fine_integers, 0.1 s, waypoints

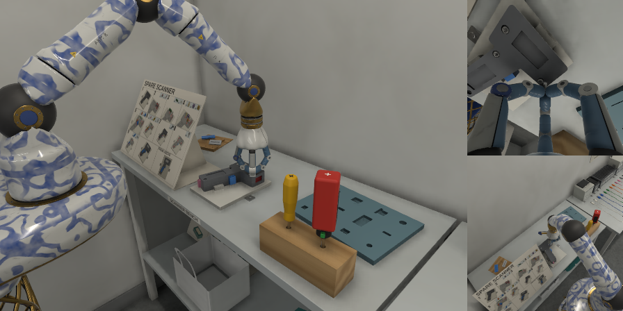R 553 -120 858, 1 2 -100, 29 -96 -1, 3, tips 0 -9 131, 8 5 132, -8 5 131. Base. Camera -13 -743 1303, 57 71 -42, 77 -64 -5
55311,-12005,85822,-30933,-4562,-128,280,0,-942,13140,841,487,13150,-782,456,13079,0,0,0

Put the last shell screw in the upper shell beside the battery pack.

54863,-12258,85278,-31044,-3475,-8,0,0,-836,13093,552,290,12946,-634,343,12964,42,27,0
